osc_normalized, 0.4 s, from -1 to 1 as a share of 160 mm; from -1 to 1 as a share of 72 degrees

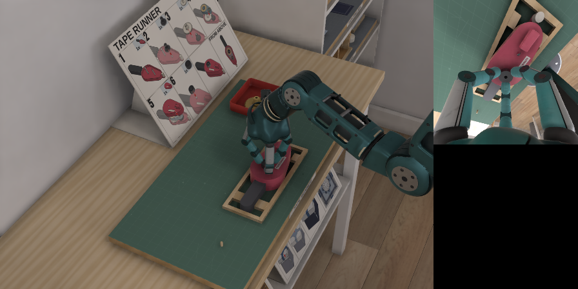R 497 31 79, 1 -1 -100, -96 -26 0, 23, tips 0 -20 152, 17 10 152, -17 10 152. Camera -172 821 1098, 53 -50 -68, -71 -70 -3

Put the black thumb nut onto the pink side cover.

[0.001, 0.001, -0.004, 0.005, 0.007, 0.553, 0.60, 0.000, -0.024, 0.004, 0.024, 0.017, 0.006, -0.024, 0.016, 0.005]
